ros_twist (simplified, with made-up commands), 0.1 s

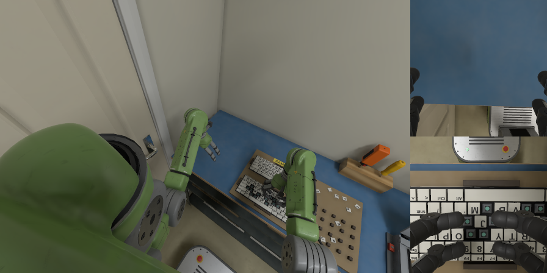R 490 -53 55, -26 0 -97, -2 100 0, 26, tips 18 -21 131, 18 21 131, -18 22 131, -18 -22 131. L 488 332 134, 21 0 -98, 0 -100 0, 126, tips 18 74 147, 18 -74 147, -18 -74 147, -18 74 147. Base. Camera 96 47 791, 53 38 -75, 58 -81 0

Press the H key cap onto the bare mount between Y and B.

right_twist: {linear: {x: 0.016, y: -0.283, z: 0.006}, angular: {x: 0.00, y: 0.15, z: 0.09}}
right_gripper: {position: 0.027}
right_thumb: {thumb_x: 0.000, thumb_y: 0.000, thumb_z: 0.000}
right_index: {index_x: 0.000, index_y: 0.000, index_z: 0.000}
right_middle: {middle_x: 0.000, middle_y: 0.000, middle_z: 0.000}
right_ring: {ring_x: 0.000, ring_y: 0.000, ring_z: 0.000}
left_twist: {linear: {x: 0.000, y: 0.000, z: 0.000}, angular: {x: 0.00, y: 0.00, z: 0.00}}
left_gripper: {position: 0.126}
left_thumb: {thumb_x: 0.000, thumb_y: 0.000, thumb_z: 0.000}
left_index: {index_x: 0.000, index_y: 0.000, index_z: 0.000}
left_middle: {middle_x: 0.000, middle_y: 0.000, middle_z: 0.000}
left_ring: {ring_x: 0.000, ring_y: 0.000, ring_z: 0.000}
cmd_vel: {linear: {x: 0.000, y: 0.000}, angular: {z: 0.00}}
